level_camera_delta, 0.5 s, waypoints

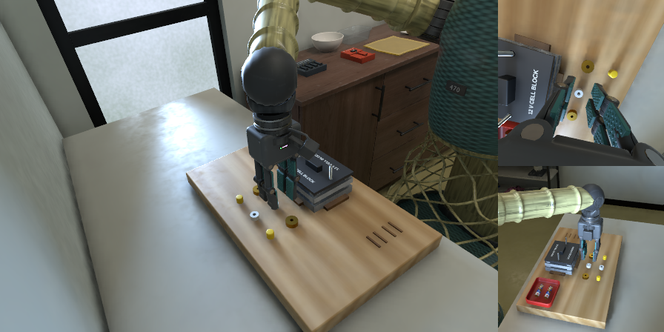R 10 415 469, -1 100 0, -85 -1 -52, 31. Camera 504, -7 60 80, 99 11 0

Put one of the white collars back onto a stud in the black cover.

R500534500500500500496
